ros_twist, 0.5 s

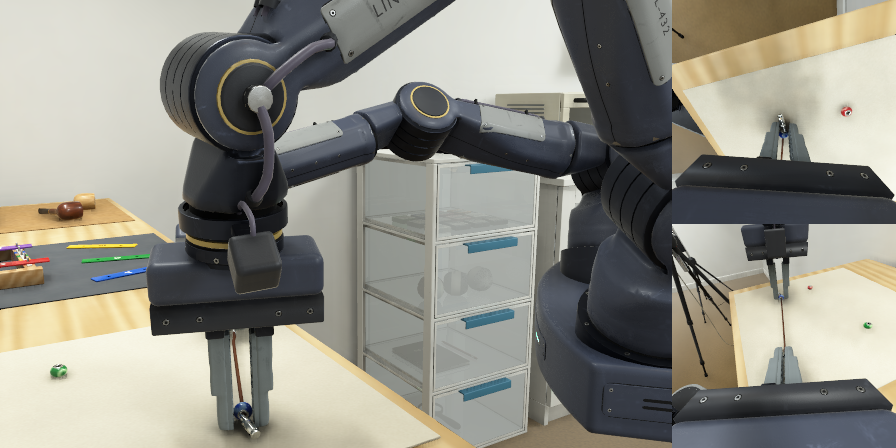R 479 344 22, -39 77 -50, 89 45 0, 2. L 397 507 15, 5 -11 -99, 90 44 -1, 13. Camera 216 897 230, 27 -94 -19, -96 -27 -1

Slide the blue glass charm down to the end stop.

right_twist: {linear: {x: 0.000, y: 0.000, z: 0.000}, angular: {x: 0.00, y: 0.00, z: 0.00}}
right_gripper: {position: 0.000}
left_twist: {linear: {x: 0.002, y: -0.004, z: 0.001}, angular: {x: 0.00, y: 0.00, z: 0.00}}
left_gripper: {position: 0.010}
